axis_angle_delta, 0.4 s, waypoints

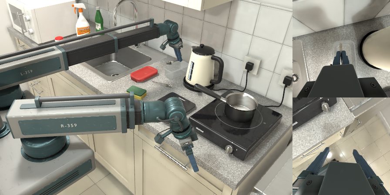R 436 -475 89, 27 -21 -94, -62 -79 0, 80. L 1006 67 93, 39 -4 -92, -13 -99 -1, 6. Camera -142 -827 813, 57 59 -57, 72 -69 1

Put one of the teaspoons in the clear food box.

right position: -0.1 0.0 -1.1
left position: -0.1 -0.1 -1.1; rotation: -0.31 -0.72 0.62 0.1; gripper: 0.0
